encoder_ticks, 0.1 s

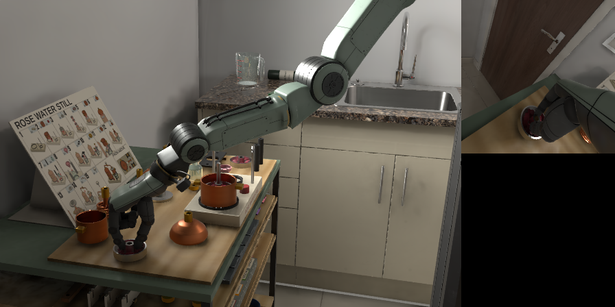R joints -38 33 45 -18 -40 28, 658 418 900, 5 2 -100, 94 33 5, 2, tips 19 42 148, 21 73 150, 9 52 79, -14 50 71. Torso joints 838. Base. Camera 173 1445 1504, 23 -91 -33, -97 -24 1
1618,2424,2555,1841,1588,2370,2,19,42,148,21,73,150,9,52,79,-14,50,71,838,0,0,2048

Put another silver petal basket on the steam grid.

1624,2385,2658,1866,1530,2335,0,21,60,142,24,55,144,9,52,76,-14,50,69,838,0,0,2048
